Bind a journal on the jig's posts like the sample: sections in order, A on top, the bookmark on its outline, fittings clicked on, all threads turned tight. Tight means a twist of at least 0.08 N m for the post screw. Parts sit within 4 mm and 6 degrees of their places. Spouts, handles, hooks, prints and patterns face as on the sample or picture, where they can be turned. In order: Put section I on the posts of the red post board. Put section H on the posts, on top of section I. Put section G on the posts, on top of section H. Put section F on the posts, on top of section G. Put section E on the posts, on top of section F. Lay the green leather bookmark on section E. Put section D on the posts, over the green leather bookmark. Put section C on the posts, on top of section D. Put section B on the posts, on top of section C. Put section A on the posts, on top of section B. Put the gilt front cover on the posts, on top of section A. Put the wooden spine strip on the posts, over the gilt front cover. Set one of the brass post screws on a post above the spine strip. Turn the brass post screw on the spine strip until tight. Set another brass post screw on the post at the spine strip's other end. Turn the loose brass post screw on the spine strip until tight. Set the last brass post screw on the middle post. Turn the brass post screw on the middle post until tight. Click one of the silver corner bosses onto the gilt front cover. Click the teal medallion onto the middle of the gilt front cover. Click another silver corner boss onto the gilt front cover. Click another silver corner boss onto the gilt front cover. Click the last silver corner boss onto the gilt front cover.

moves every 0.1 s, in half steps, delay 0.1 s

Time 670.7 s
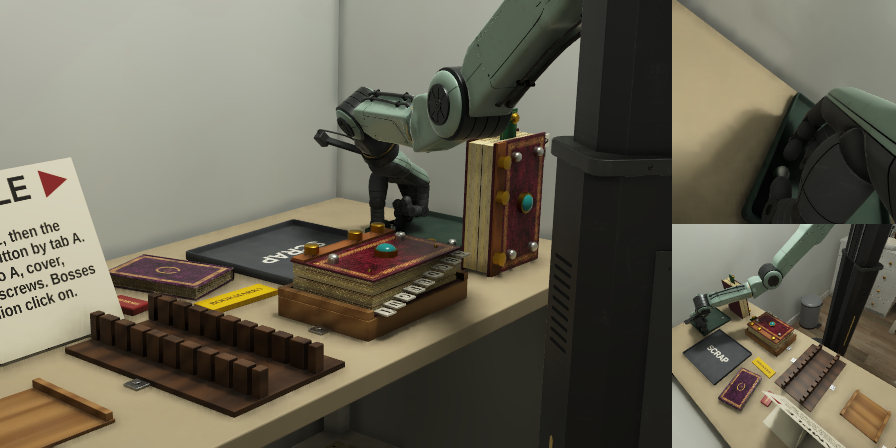C515 R528633738500600500565500576011t522535629i523577630m508552590r487549579e547558635

Rt500501500i500499500
R502502499502500499500t500504500i501496500
Rt500505500i501495500
Ri501495500
Ri500495500
Ri500495500
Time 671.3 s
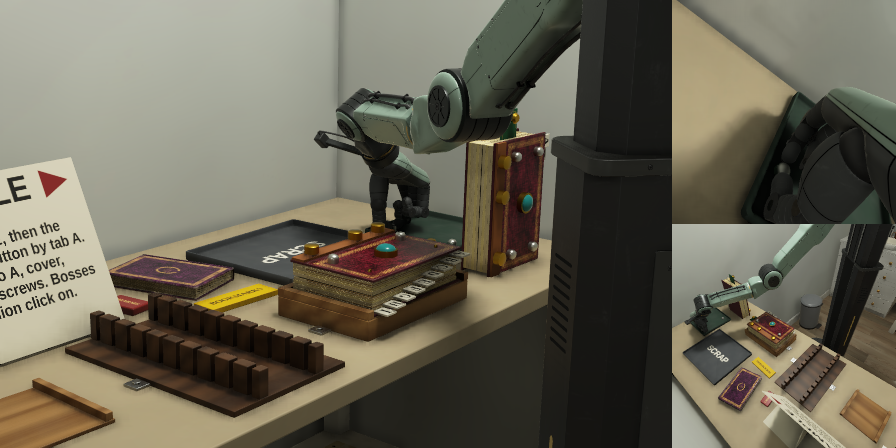C515 R528633737500600501565500576003t523540629i524572630m508552590r487549579e547559634

Rt500497500i499500500
Rt500499499i500499499m500500499
Rt500503498i500498498m500500496r500500497
Rt500506498i501494498
Rt500504499i501496499m500500496r500500496
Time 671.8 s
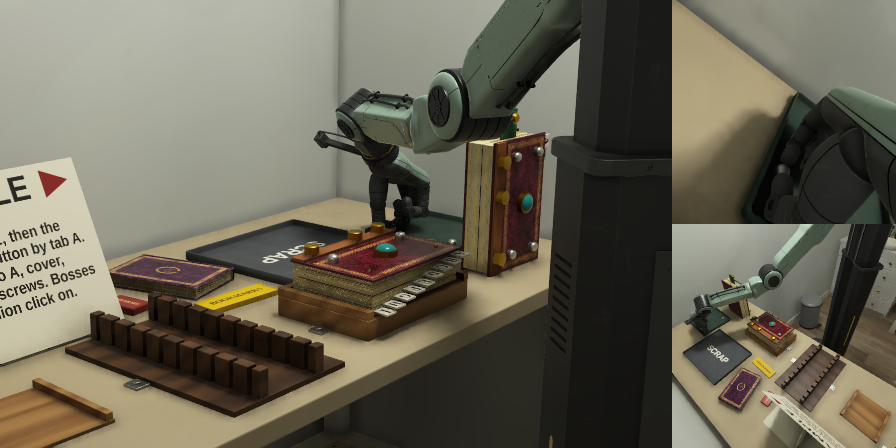C515 R528633737500600501565499576003t522539628i524569630m508552587r487549578e547559634

Rt500502500m500500496r500500497
Rt501503499m500500496r500500497
Rt500504499i500496499m500500496r500500497
Rm500500497r500501497
hold
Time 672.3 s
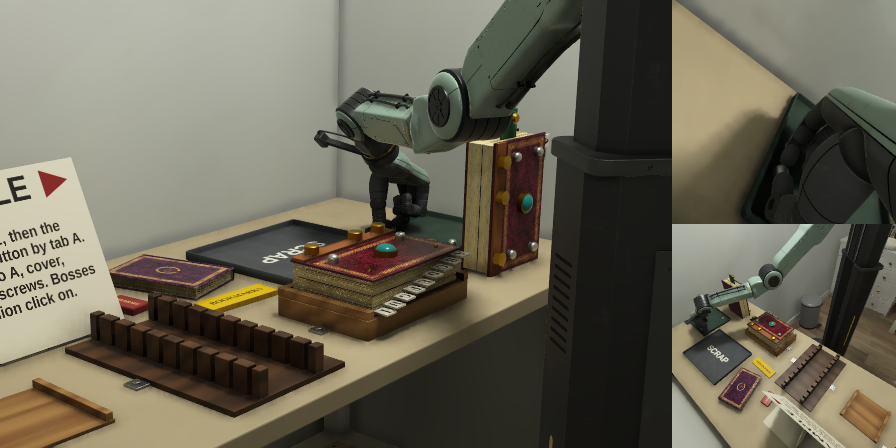C515 R528633738500600501565499576002t522540628i524568630m508553581r487549573e547559634

R500502500t501505498i501495498m500501497r500501498
hold
Rt501506498r500501498
R500494500
R499482498m500500498r500501498
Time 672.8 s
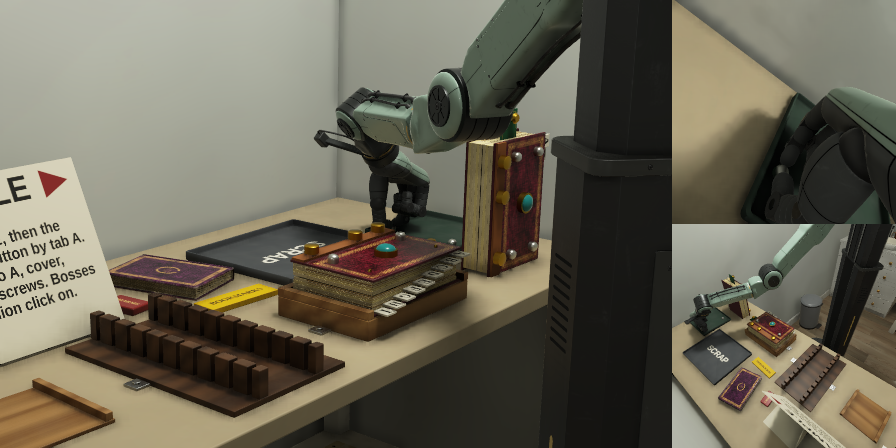C515 R528632738500600501565499576002t522540629i525568631m508554578r487550570e547559634

R499464493500498500500
R499452483
R496456464498494501500
R492464447498492501500
R492468438497490500500
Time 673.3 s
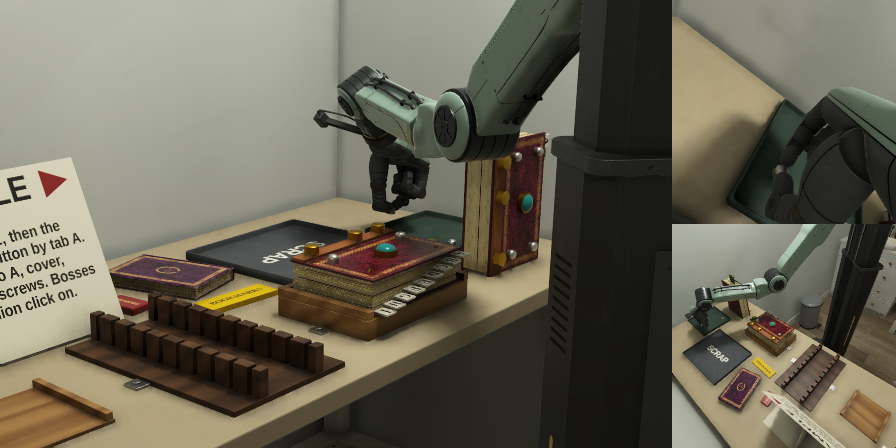C515 R527621730499600500562500579002t522540629i525568631m509554576r487551568e549568626

R491466431497488500500
R491464424496488501500
R491462416496488501500
R490458411497486503500
R489460404496484501500
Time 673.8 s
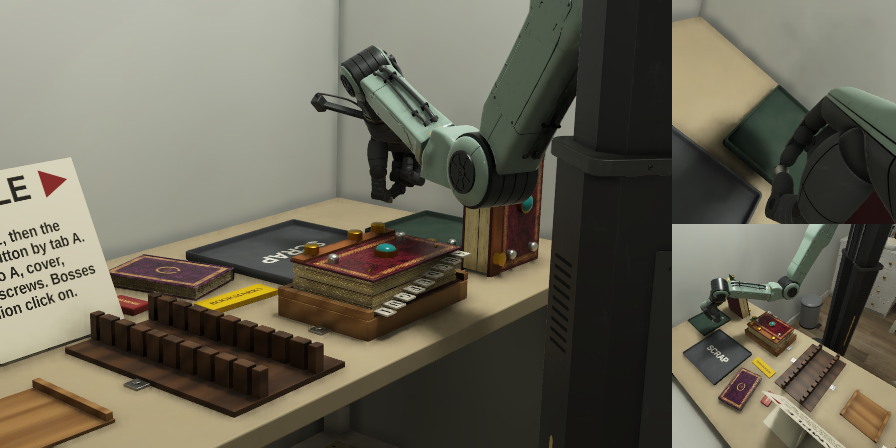C515 R525612711499600499553502585002t522540629i525568631m509554576r487551568e553577613

R491464403497484500500
R491466403497484500500
R491470403497482500500
R491472400498482501500
R493476399498482501500
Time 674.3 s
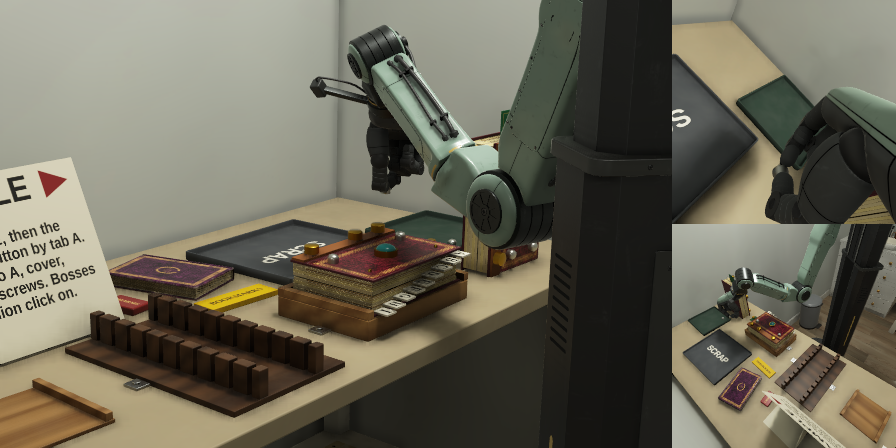C515 R522601681498600499537502593002t522540629i525568631m509554576r487551568e559587592

R494480397497480500500
R494484397499480498500
R493490399500482500500
R491498397500482500500
R493504396499482498500
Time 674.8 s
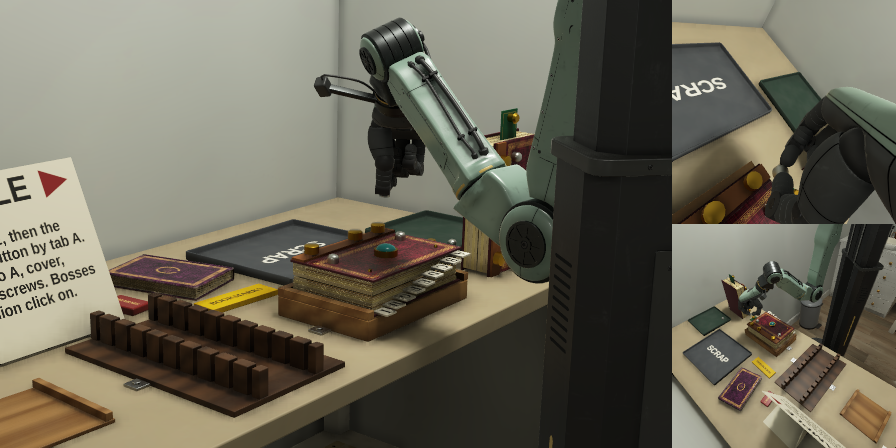C515 R520597656498600500522501598002t522540629i525568631m509554576r487551568e566591579

R493510396499482498500
R491518397497484500500
R490524398497486500500
R490526401500486500500
R492526407500486500500
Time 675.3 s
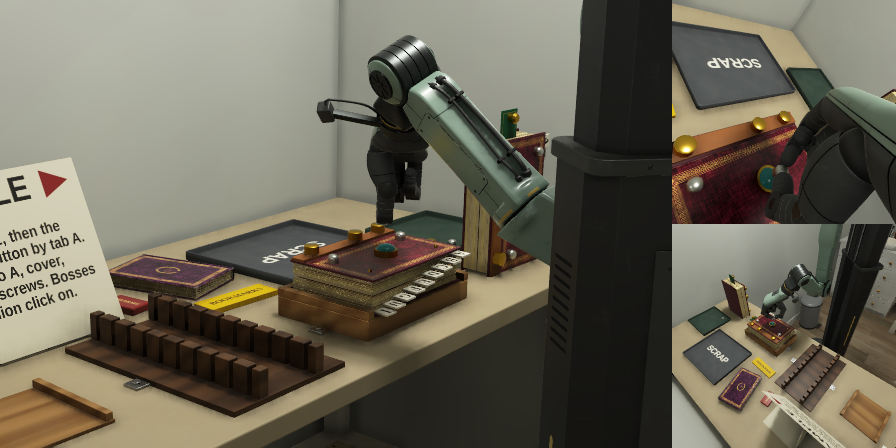C515 R518601628499600500507500600002t522540629i525568631m509554576r487551568e581592564

R493522424499488498500
R493516446497490500500
R496510467
hold
hold
